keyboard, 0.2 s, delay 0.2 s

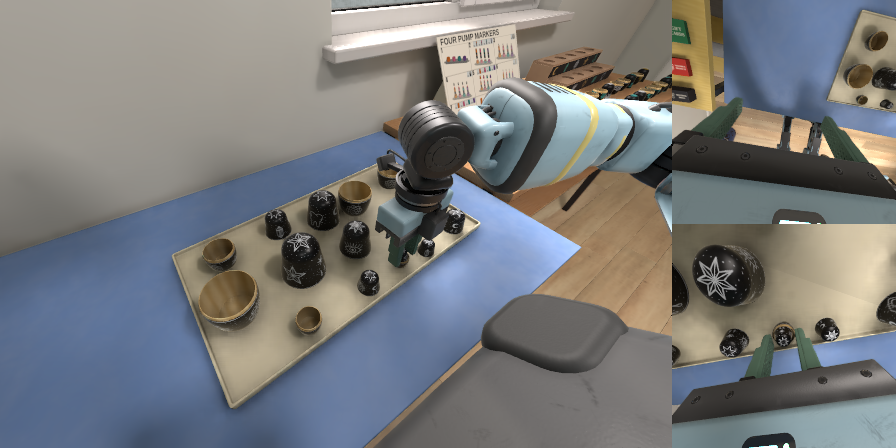R 116 357 287, 1 100 -1, 78 0 62, 31. L -327 71 9, 0 100 0, 83 0 56, 110. Base. Head -34 45. Camera 396, 0 71 71, 100 0 0

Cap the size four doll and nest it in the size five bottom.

R> r5 z8
